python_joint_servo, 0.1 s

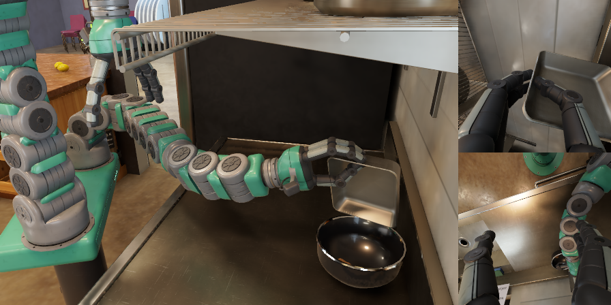R joints 38 -1 2 17 -4 38 -89, 315 -450 1262, 0 0 -100, 64 76 0, 126, tips 0 -75 146, 12 74 147, -12 74 147. L joints -21 29 -25 1 -113 16 104, 722 -535 1146, 86 -43 28, 29 -4 -96, 0, tips 0 6 144, 12 -8 147, -12 -8 145. Camera 404 -1084 1448, 13 90 -42, 99 -16 -4
right.servo_j([0.665, -0.013, 0.027, 0.295, -0.062, 0.665, -1.558])
right.gripper.move(0.126)
right.move_thumb(0.000, -0.075, 0.146)
right.move_index(0.012, 0.074, 0.147)
right.move_middle(-0.012, 0.074, 0.147)
left.servo_j([-0.359, 0.511, -0.434, 0.016, -1.974, 0.274, 1.812])
left.gripper.move(0.000)
left.move_thumb(0.000, 0.006, 0.144)
left.move_index(0.012, -0.008, 0.147)
left.move_middle(-0.012, -0.008, 0.145)

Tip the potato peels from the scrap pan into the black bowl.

left.servo_j([-0.323, 0.525, -0.453, 0.013, -2.122, 0.267, 1.806])
left.move_thumb(0.000, -0.015, 0.132)
left.move_index(0.012, 0.011, 0.136)
left.move_middle(-0.012, 0.010, 0.136)
